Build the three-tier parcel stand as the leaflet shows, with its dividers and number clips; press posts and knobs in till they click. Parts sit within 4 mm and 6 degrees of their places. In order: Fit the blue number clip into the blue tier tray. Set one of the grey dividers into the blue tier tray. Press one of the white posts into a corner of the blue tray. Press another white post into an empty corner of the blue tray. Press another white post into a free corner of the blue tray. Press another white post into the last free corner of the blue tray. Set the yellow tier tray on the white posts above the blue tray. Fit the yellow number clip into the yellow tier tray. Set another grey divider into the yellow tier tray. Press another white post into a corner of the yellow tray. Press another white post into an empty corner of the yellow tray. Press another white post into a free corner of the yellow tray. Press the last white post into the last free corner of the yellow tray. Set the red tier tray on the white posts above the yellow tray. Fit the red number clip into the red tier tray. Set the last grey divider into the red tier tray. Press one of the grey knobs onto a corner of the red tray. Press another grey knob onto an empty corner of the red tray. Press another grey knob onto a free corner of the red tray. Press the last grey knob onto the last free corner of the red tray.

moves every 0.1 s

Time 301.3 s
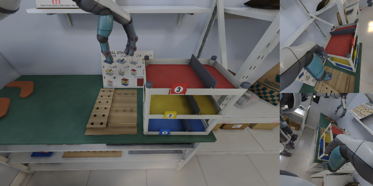C542 R629546299500600500406500533033t521531653i529585655m506585654e669565213 L482537343500600500428500430061t521483653i534402654m509402655e358516293 E499542

L500500500
hold
hold
hold
hold
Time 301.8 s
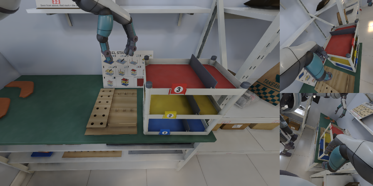C542 R629546299500600500406500533033t521531653i529585655m506585654e668565213 L482537343500600500428500430061t521483653i534402654m509402655e358516293 E499542

hold
hold
hold
hold
hold
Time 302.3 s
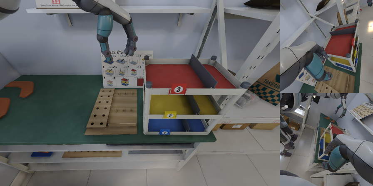C542 R629546299500600500406500533033t521531653i529585655m506585654e668565213 L482537343500600500428500430061t521483653i534402654m509402655e358516293 E499542

done
